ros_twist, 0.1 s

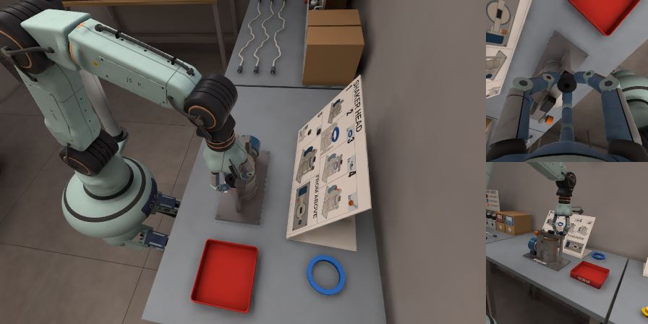R 407 -113 198, 0 0 -100, -100 5 0, 26, tips 0 -21 146, 18 10 146, -18 11 146. Camera 506 -439 731, -11 58 -81, 99 6 -9

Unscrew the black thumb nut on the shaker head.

twist: {linear: {x: 0.000, y: 0.000, z: 0.000}, angular: {x: 0.00, y: 0.00, z: 1.66}}
gripper: {position: 0.010}
thumb: {thumb_x: 0.000, thumb_y: 0.034, thumb_z: -0.023}
index: {index_x: -0.037, index_y: -0.013, index_z: -0.036}
middle: {middle_x: 0.033, middle_y: -0.025, middle_z: -0.033}
